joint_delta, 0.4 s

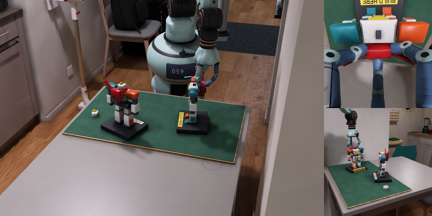R joints -8 23 105 -4 44 -130, 464 58 950, 1 -3 -100, -77 64 -3, 28, tips 0 -28 145, 27 15 145, -6 4 144. Torso joints 275. Base. Camera 1769 -138 1603, -86 2 -50, 3 100 0

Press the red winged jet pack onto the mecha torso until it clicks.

R503519503509480491485t500525489i467482483m527484477 T499
